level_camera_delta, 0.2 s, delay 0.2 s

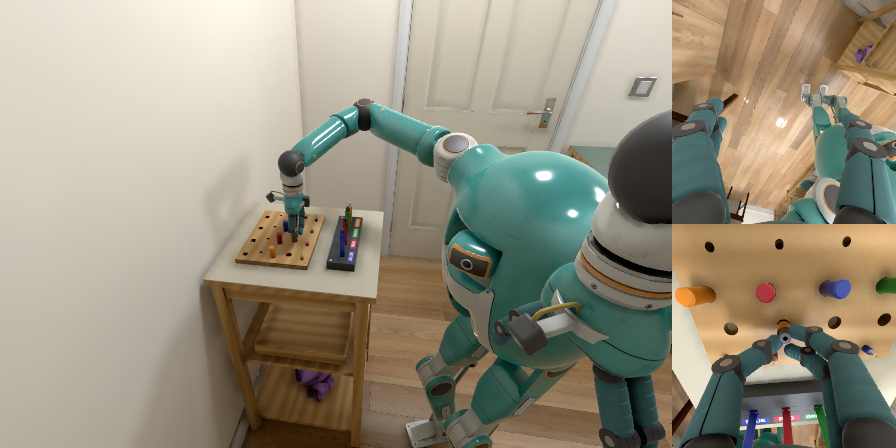R -129 619 889, -2 100 6, 15 -5 99, 3, tips 0 -10 146, 12 13 147, -12 7 146. L 203 322 187, 0 100 0, -26 0 97, 126, tips 0 75 145, 12 -74 147, -12 -74 147. Base. Camera 1525, 0 55 83, 100 1 0

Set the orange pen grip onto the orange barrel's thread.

R536445522500437500497t500503499i500497499m500500500 B500500500
